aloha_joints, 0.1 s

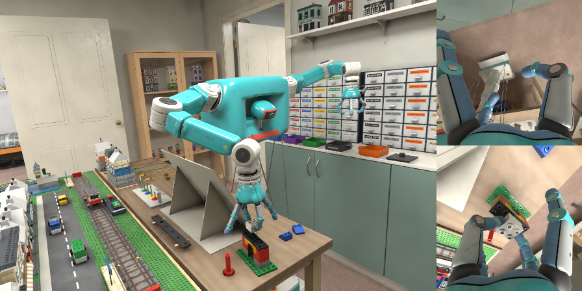R joints 53 74 -71 91 84 -66 44, 459 -446 871, 5 0 -100, 96 -26 5, 25, tips 0 -19 122, 76 0 121, 0 19 122, -83 0 119. L joints 67 102 -59 128 -76 85 71, 331 401 1083, 1 1 -100, 89 46 1, 54, tips 0 33 114, 96 0 108, 0 -34 114, -96 0 109. Torso joints 501. Base. Camera 967 -946 1269, -77 60 -22, 63 78 -8
[1.169, 1.773, -1.034, 2.227, -1.321, 1.487, 1.234, 0.43, 0.000, 0.033, 0.114, 0.096, 0.000, 0.108, 0.000, -0.034, 0.114, -0.096, 0.000, 0.109, 0.931, 1.291, -1.246, 1.585, 1.462, -1.150, 0.771, 0.20, 0.000, -0.019, 0.122, 0.076, 0.000, 0.121, 0.000, 0.019, 0.122, -0.083, 0.000, 0.119, 0.501, 0.000, 0.000, 0.000]

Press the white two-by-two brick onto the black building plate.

[1.169, 1.773, -1.034, 2.228, -1.321, 1.486, 1.234, 0.43, 0.000, 0.033, 0.114, 0.096, 0.000, 0.108, 0.000, -0.034, 0.114, -0.096, 0.000, 0.109, 0.931, 1.292, -1.246, 1.585, 1.462, -1.150, 0.772, 0.09, 0.000, 0.002, 0.109, 0.076, 0.000, 0.122, 0.000, -0.010, 0.104, -0.085, 0.000, 0.117, 0.501, 0.000, 0.000, 0.001]
